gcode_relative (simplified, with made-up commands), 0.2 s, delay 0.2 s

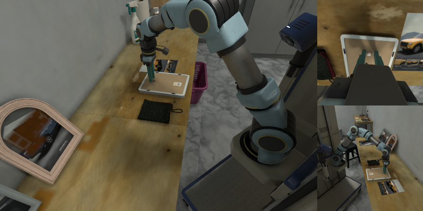R 282 -687 685, -1 -1 -100, -76 -65 1, 24. Camera 620 -26 1205, -34 -63 -70, -84 54 -7

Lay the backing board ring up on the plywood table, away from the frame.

G91 G1 X1.0 Y1.7 Z-6.0 A0.0 B0.0 C0.3 S24.4
